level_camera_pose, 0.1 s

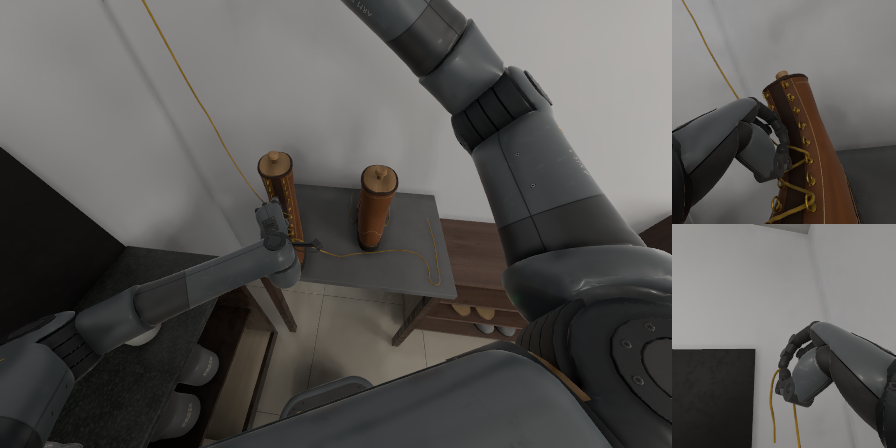R -277 -76 418, -93 18 -31, -31 -83 46, 0, tips 17 38 108, 24 51 109, 6 45 65, -13 42 58. L -170 482 457, -14 62 77, 40 74 -53, 0, tips 17 -39 108, 24 -50 109, 6 -44 65, -13 -42 58. Base. Camera 631, 0 76 65, 100 0 0
R431481355407518469469417546000t500500500i500500500m500500500r500500500 L457621364486562577540574447000t500500500i500500500m500500500r500500500 B500500500

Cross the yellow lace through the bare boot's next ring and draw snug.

Rt501505498i500495497r500499500 Lt501495498i500505497
